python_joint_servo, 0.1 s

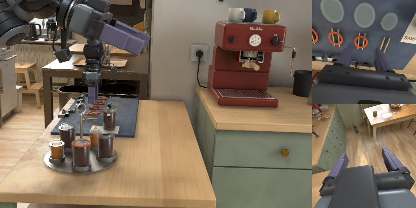R joints -7 22 -6 135 10 -59 16, 526 -291 1227, 93 -9 -36, -10 -100 0, 94. L joints 70 75 -122 91 -40 -5 -77, 311 521 888, -1 -1 -100, -3 -100 1, 57. Torso joints 607. Base. Camera 544 -961 1302, 3 96 -28, 100 -1 4
right.servo_j([-0.131, 0.384, -0.098, 2.348, 0.180, -1.027, 0.274])
right.gripper.move(0.094)
left.servo_j([1.227, 1.309, -2.127, 1.590, -0.691, -0.093, -1.342])
left.gripper.move(0.057)
torso.move(0.607)
base.move(0.000, 0.000, 0.000)

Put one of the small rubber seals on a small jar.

right.servo_j([-0.131, 0.384, -0.100, 2.348, 0.183, -1.027, 0.272])
left.servo_j([1.162, 1.268, -2.134, 1.518, -0.615, -0.073, -1.336])
